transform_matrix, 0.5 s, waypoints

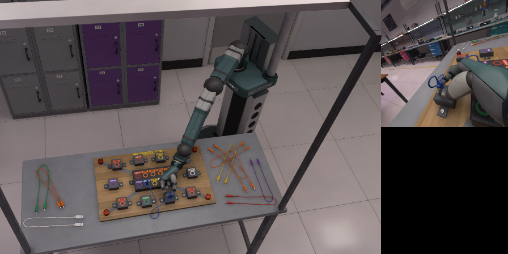R 773 447 63, 29 81 -50, 95 -32 3, 3, tips 14 34 124, 16 60 125, 6 45 63. Base. Camera 1409 1263 1846, -42 -48 -77, -83 55 10
matrix: 0.141 0.946 0.292 0.773 0.485 -0.323 0.813 0.447 0.863 0.027 -0.504 0.063; gripper: 0.003; thumb: 0.014 0.034 0.124; index: 0.016 0.060 0.125; middle: 0.006 0.045 0.063
base: 0.000 0.000 0.000

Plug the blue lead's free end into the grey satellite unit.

matrix: 0.141 0.946 0.292 0.775 0.485 -0.323 0.813 0.449 0.863 0.027 -0.504 0.058; gripper: 0.000; thumb: 0.017 0.058 0.115; index: 0.020 0.037 0.115
